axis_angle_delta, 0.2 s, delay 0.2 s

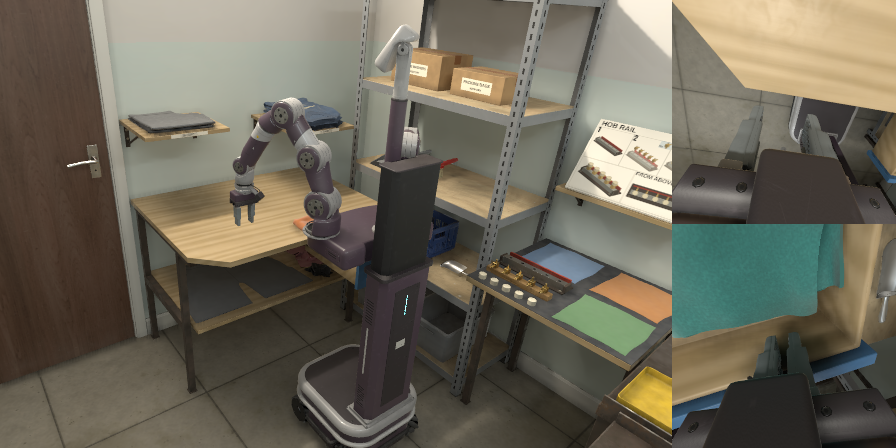R 140 -357 754, -14 -20 -97, 1 -98 20, 12. L 353 331 950, 4 0 -100, 0 -100 0, 45. Base. Camera -1127 1117 1744, 69 -58 -43, -62 -78 6

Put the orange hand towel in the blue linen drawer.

right position: -0.9 0.0 0.1; rotation: 0.02 1.00 -0.09 0.5
left position: 0.0 0.0 0.0
base: 0.0 0.0 0.0
